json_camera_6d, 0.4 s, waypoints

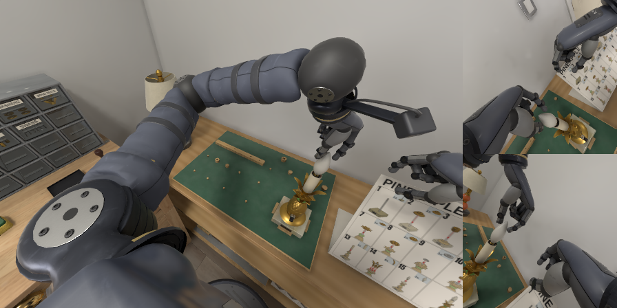R 357 55 346, -4 26 96, -7 -96 26, 17, tips 15 25 125, 15 69 125, 6 43 74, -10 40 66, -21 39 59. L 223 2 375, 1 70 71, -85 38 -36, 5, tips 3 -33 124, 27 -61 125, 7 -44 71, -10 -41 65, -21 -40 58. Base. Camera 613, 0 -70 -71
{"right": {"position": [0.357, 0.055, 0.346], "rotation": [-0.997, 0.054, -0.054, -0.066, -0.963, 0.261], "gripper": 0.017, "thumb": [0.015, 0.025, 0.125], "index": [0.015, 0.069, 0.125], "middle": [0.006, 0.043, 0.074], "ring": [-0.010, 0.040, 0.066], "little": [-0.021, 0.039, 0.059]}, "left": {"position": [0.223, 0.002, 0.375], "rotation": [0.519, 0.607, -0.602, -0.855, 0.375, -0.358], "gripper": 0.005, "thumb": [0.003, -0.033, 0.124], "index": [0.027, -0.061, 0.125], "middle": [0.007, -0.044, 0.071], "ring": [-0.010, -0.041, 0.065], "little": [-0.021, -0.040, 0.058]}, "base": [0.000, 0.000, 0.000]}

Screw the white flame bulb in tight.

{"right": {"position": [0.357, 0.055, 0.346], "rotation": [-0.997, 0.054, -0.054, -0.066, -0.963, 0.261], "gripper": 0.017, "thumb": [0.016, 0.025, 0.125], "index": [0.015, 0.069, 0.125], "middle": [0.006, 0.043, 0.074], "ring": [-0.010, 0.040, 0.066], "little": [-0.021, 0.039, 0.059]}, "left": {"position": [0.223, 0.002, 0.375], "rotation": [0.518, 0.607, -0.602, -0.855, 0.375, -0.358], "gripper": 0.005, "thumb": [0.016, -0.034, 0.123], "index": [0.015, -0.059, 0.125], "middle": [0.007, -0.044, 0.070], "ring": [-0.010, -0.041, 0.065], "little": [-0.021, -0.040, 0.058]}, "base": [0.000, 0.000, 0.000]}
